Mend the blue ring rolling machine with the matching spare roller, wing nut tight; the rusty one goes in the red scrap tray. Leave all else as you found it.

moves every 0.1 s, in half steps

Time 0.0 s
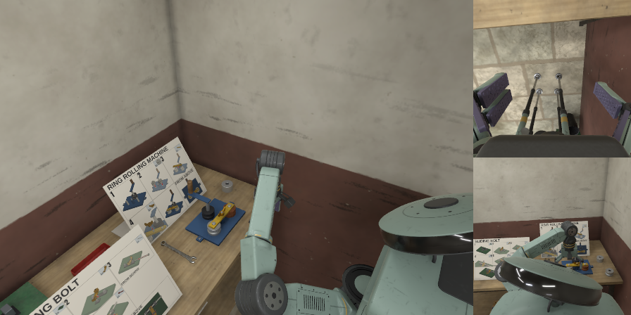C534 R529690433500600500558500581120e517665352

hold
R502500501
R508496502500496496500
R517492507500492487500
R528484511500486479500
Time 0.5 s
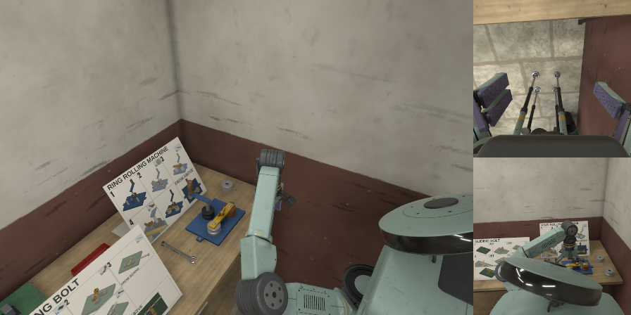C534 R531689434504600500556498583120e517665352

R538476514498482470500e494502520
R551464516496476461500e491504525
R559454518493472453500e488506530
R565440519489470449500e491504534
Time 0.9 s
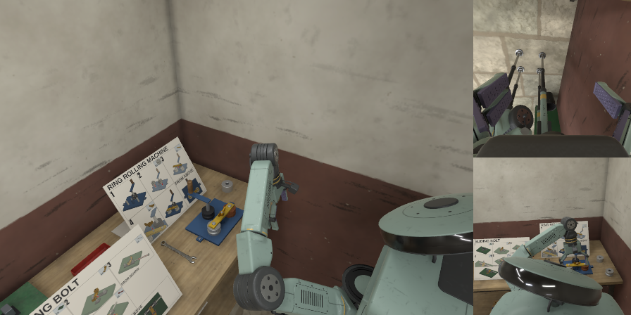C534 R540682437529596500540488591120e516665357

R567422518486470442500e492504536
R565406514479472439500e492504541
R560388512472474433500e492504544
R553372508467478430500e493504546
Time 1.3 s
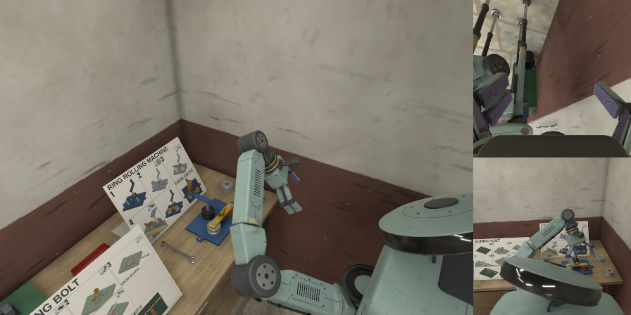C534 R554663440566575497515491598120e515665365

R539362503463484430500e495504547
R522354496459490433500e494506549
R506348489456498433500e496506550
R488352484456506438500e497506548
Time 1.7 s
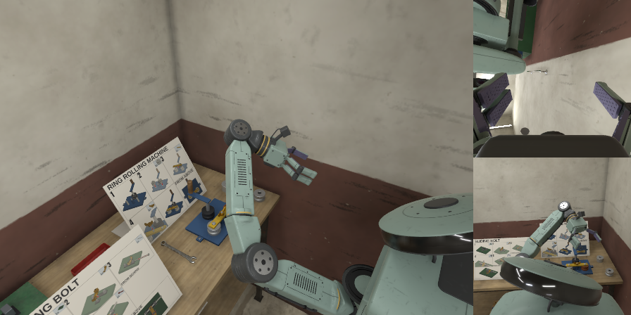C534 R559634439592536487508514599120e514665375

R472358480455512440500e499506545
R459370476459518446500e500506543
R447382472462522452500e502508539
R442400473469526461500e504504539
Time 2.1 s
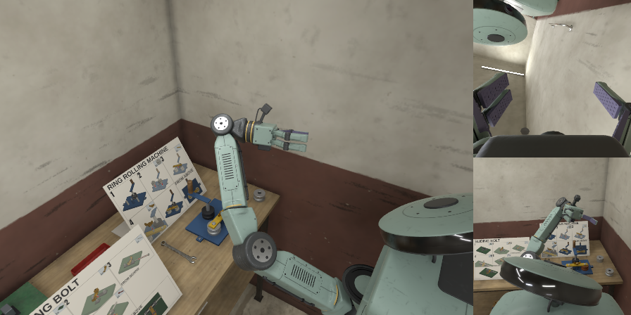C534 R551607435596495472528536589120e515665384

R441416475473526465500e503506533
R444432477478526470500e502506526
R450448480484522475500e500506521
R458462484489518483500e502504517
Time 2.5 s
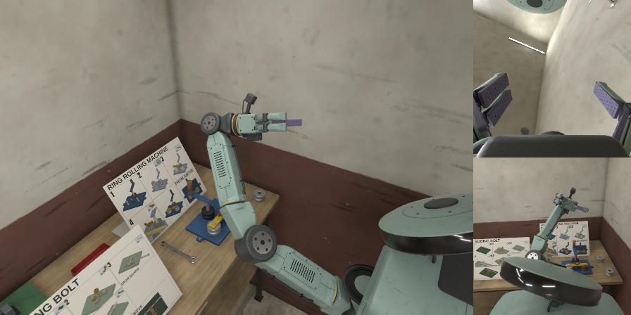C534 R540593430587471459550542576120e516666390

R472476489492512489500e500502509
R485488494e500502504
R496496498497502496500e498500499
R500500500
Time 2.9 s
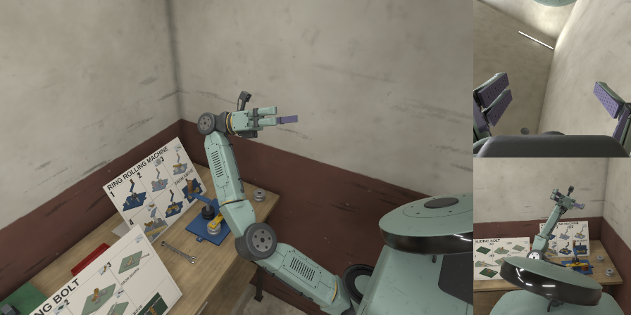C534 R536589428583466456556542571120e516666392

hold
hold
hold
R504498497502504501500
R512496495502510501500
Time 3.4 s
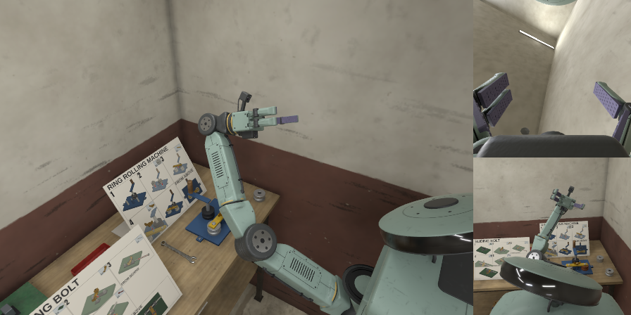C534 R536589428582465455557542571120e516666392

R524490490503516504500
R532486483504522505500e507500524
R539482473506530506500e511500535
R542480468506536506500e514500542
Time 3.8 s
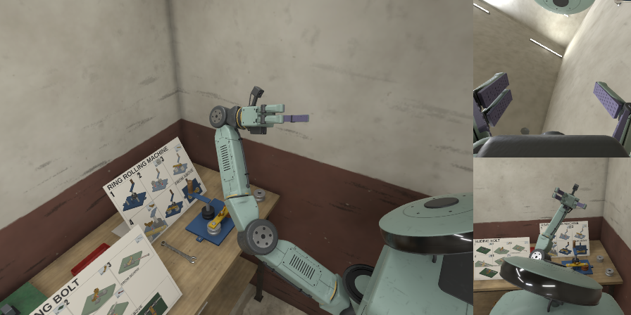C534 R542587425575469442566542563120e518666396

R546478457510542507500e520498547
R545478447511548508500e524496552
R540482438515554510500e529496556
R532486428518558512500e533496561
